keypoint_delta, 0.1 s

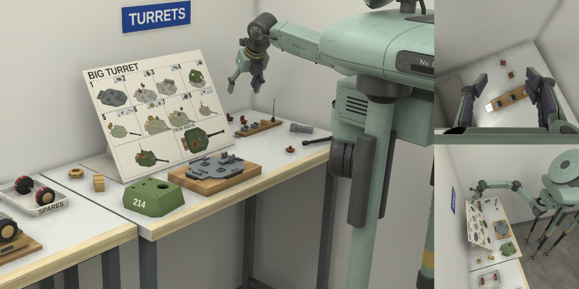R 91 477 1834, -18 84 50, 92 -3 38, 74. Base. Camera 612, 1 34 94, 100 -2 0

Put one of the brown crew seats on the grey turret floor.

R489520542497502493497506493
